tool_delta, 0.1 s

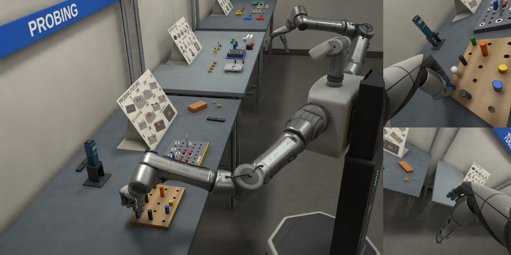R 446 702 2124, 0 100 0, -82 0 58, 104, tips 9 -10 133, 25 112 135, 7 113 135, -11 113 131. L -253 946 1099, 0 100 0, 63 0 -77, 6, tips 16 -34 134, 17 -66 136, 7 -47 80, -11 -44 71. Base. Camera 1000, -3 48 87, 100 5 0

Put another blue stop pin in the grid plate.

R500500500500500500500 L500500500500500500496t501497500i500502500m500500500r500500499 B500500500
